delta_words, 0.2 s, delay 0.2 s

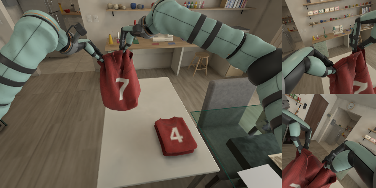R -72 177 479, -44 89 7, -54 -33 77, 0, tips 10 35 104, 18 37 104, 3 42 106. L -148 203 453, 56 80 20, 20 10 -97, 0, tips 13 -34 105, 19 -42 106, 4 -39 105. Base. Head -8 38. Camera 737, 0 64 77, 100 0 0

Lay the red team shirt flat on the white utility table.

R left 1 up 3 near 4 tipnear 5 cw 11 tipleft 3t510538473i495476483m502484489 L left 16 up 17 away 2 tipaway 1 ccw 1 tipleft 6t507458471i495530481m501514491 B500500500
